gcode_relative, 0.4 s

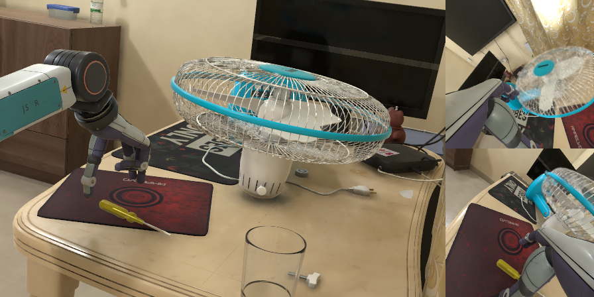R 484 -238 59, 0 0 -100, 86 52 0, 93, tips 15 -7 122, 24 101 120, 6 103 123, -9 32 78, -18 33 71. L 604 -63 382, 0 0 -100, -100 0 0, 93, tips 15 10 122, 21 -103 119, 4 -105 123, -13 -106 119, -28 -102 98. Camera 267 -1095 402, 41 86 -29, 91 -40 12

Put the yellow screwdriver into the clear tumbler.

T1 G91 G1 X1.0 Y-0.6 Z-5.3 A0.0 B0.0 C0.0 S85.3
T1 M100 (thumb) 0.1 2.1 -1.1
T1 M100 (index) -0.1 -5.5 1.2
T1 M100 (middle) -0.1 -4.1 0.2
T1 M100 (ring) 0.0 0.9 -0.1
T1 M100 (little) 0.1 0.0 0.8
